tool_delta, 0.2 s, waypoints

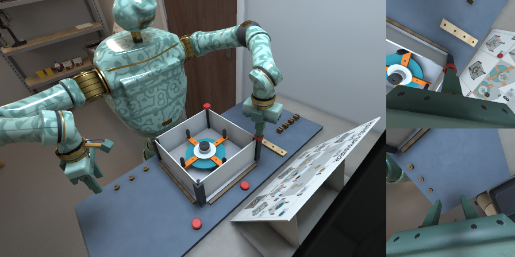R -341 451 334, 0 100 0, 31 0 -95, 46. L 169 484 510, 1 100 -1, 80 -1 -60, 0. Base. Camera 1452, -9 65 76, 99 13 0

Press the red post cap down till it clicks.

R501502501500500500500 L500500515501501500501 B500500500
